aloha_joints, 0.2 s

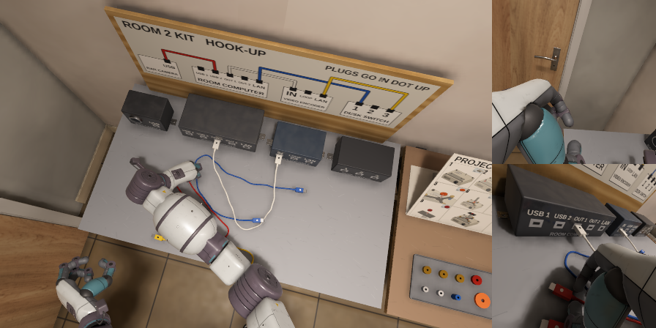R joints 48 5 -29 62 -15 -105 107, 783 -186 1, 5 0 -100, 1 -100 0, 7, tips 24 39 133, 26 79 135, 8 54 93. L joints 32 30 -39 134 -9 -99 115, 607 105 274, 61 -39 -69, -54 -84 0, 14, tips 24 -34 134, 26 -82 136, 9 -55 93. Torso joints 557. Base. Camera 430 -249 1160, 25 -13 -96, -46 -89 0
[0.561, 0.518, -0.684, 2.332, -0.156, -1.725, 2.005, 0.12, 0.024, -0.034, 0.134, 0.026, -0.082, 0.136, 0.009, -0.055, 0.093, 0.846, 0.079, -0.507, 1.074, -0.260, -1.838, 1.865, 0.06, 0.024, 0.039, 0.133, 0.026, 0.079, 0.135, 0.008, 0.054, 0.093, 0.557, 0.000, 0.000, 0.000]

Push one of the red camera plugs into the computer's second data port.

[0.564, 0.517, -0.683, 2.331, -0.155, -1.725, 2.004, 0.11, 0.024, -0.033, 0.133, 0.026, -0.082, 0.135, 0.009, -0.055, 0.093, 0.847, 0.077, -0.509, 1.067, -0.263, -1.834, 1.868, 0.07, 0.024, 0.038, 0.133, 0.026, 0.079, 0.136, 0.008, 0.055, 0.093, 0.556, 0.000, 0.000, 0.000]
